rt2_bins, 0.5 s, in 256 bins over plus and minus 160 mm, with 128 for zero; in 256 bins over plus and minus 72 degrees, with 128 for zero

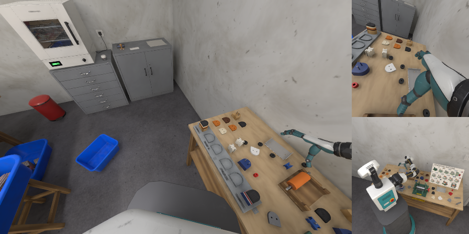R 442 -514 128, -6 34 -94, 94 34 7, 96, tips 15 -36 106, 21 130 107, 4 130 109, -13 131 105, -31 125 83. Base. Camera 74 7 687, 64 13 -76, 19 -98 -1

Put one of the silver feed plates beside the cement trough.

0 129 128 128 128 128 128 0 128 128 128 128 128 128 128 128 128 128 128 128 128 128 128 138 125 144
